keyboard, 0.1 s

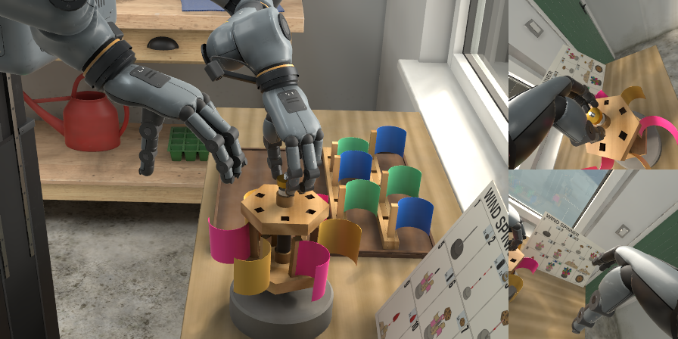R -69 433 833, 21 98 -7, 93 -22 -29, 96, tips 17 -13 122, 29 106 123, 6 107 125, -18 107 121. L 59 563 1040, 0 100 -2, -49 2 87, 37, tips 16 -20 124, 26 -74 124, 6 -74 125, -13 -40 66. Base. Camera 812, 1 47 88, 100 -2 0

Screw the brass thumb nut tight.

L> q12 x3 thumb 0 -2 0 index 0 2 0 middle 0 3 0
